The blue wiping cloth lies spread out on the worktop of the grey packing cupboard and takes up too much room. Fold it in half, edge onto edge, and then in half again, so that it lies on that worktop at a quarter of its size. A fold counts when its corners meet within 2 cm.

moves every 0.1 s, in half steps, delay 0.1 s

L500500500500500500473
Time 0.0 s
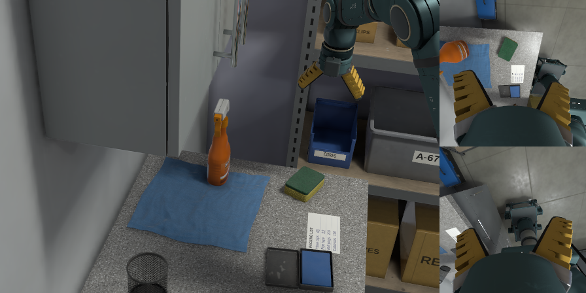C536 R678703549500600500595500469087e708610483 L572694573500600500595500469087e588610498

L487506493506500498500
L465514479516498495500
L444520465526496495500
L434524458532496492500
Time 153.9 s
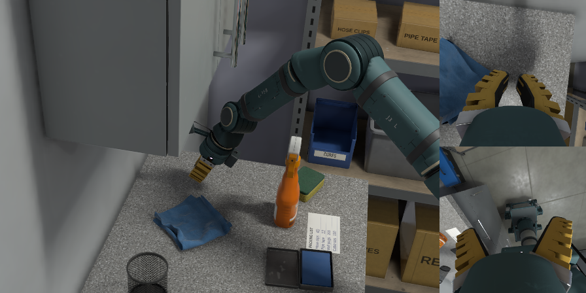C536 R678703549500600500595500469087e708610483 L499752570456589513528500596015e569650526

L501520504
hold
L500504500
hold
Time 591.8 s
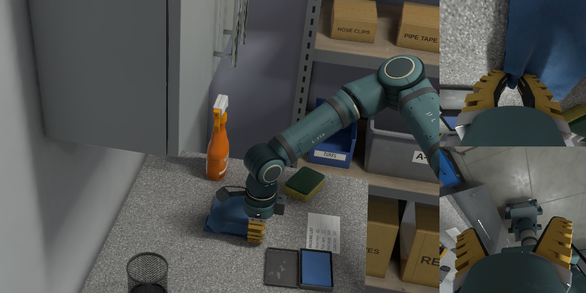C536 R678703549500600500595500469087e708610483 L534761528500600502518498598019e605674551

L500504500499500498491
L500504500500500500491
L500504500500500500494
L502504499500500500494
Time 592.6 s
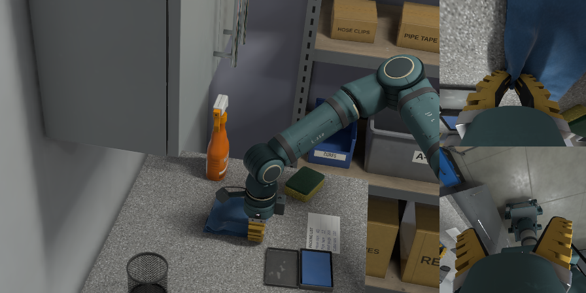C536 R678703549500600500595500469087e708610483 L534761528501600502517498599008e604674551

hold
L500504500500500500500
hold
L500504500500500500497
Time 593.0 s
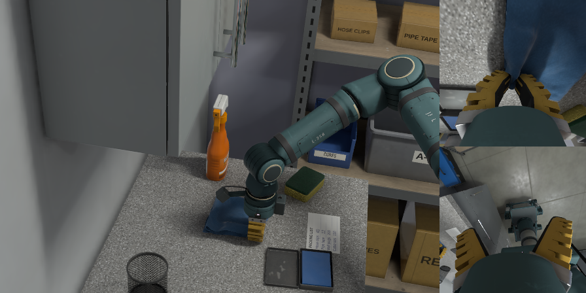C536 R678703549500600500595500469087e708610483 L533761528501600502517498598014e605674551

hold
L500502500500500500492
L500502500500500500493
L500500500
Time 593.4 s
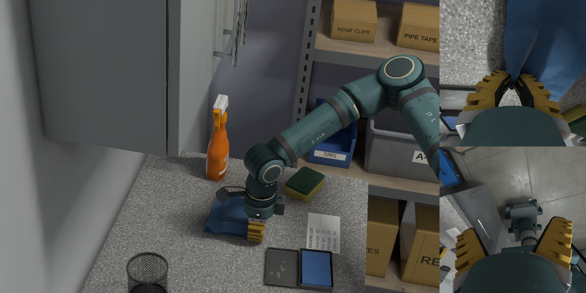C536 R678703549500600500595500469087e708610483 L533761529501600502517498598008e604673551

L500498500
L500498500
L500496500
L500494500
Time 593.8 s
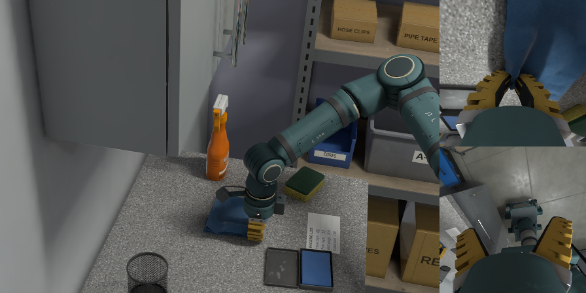C536 R678703549500600500595500469087e708610483 L533761528500600502517498598009e604673551

L500494500
L500496500
hold
L500498500
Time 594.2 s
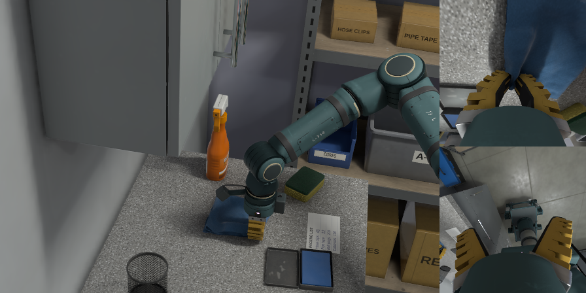C536 R678703549500600500595500469087e708610483 L533760528500600502517498598009e605672551

hold
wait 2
L500496500
L500494500
L500492500
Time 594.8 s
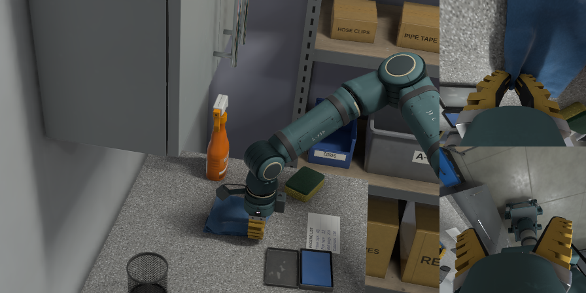C536 R678703549500600500595500469087e708610483 L533759528501600502517498598009e605672551

L500490500
L500490500
L500492500
L500494500
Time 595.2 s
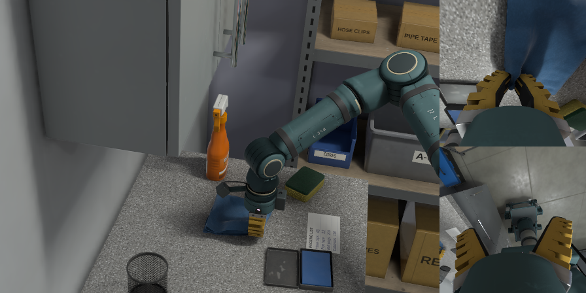C536 R678703549500600500595500469087e708610483 L533757528500600502517498598009e605671550

Le504506502
L500498500
hold
hold
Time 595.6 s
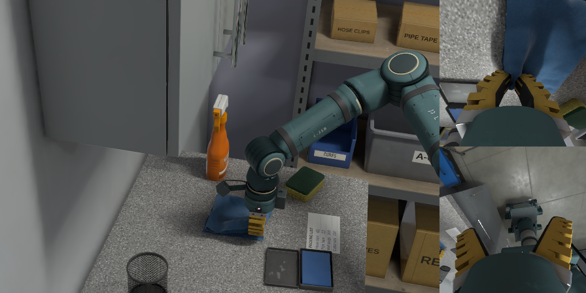C536 R678703549500600500595500469087e708610483 L533757528500600502517498598008e606671551

hold
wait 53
L507492509500492500500
L515488519500486500500
L515498519500488500500
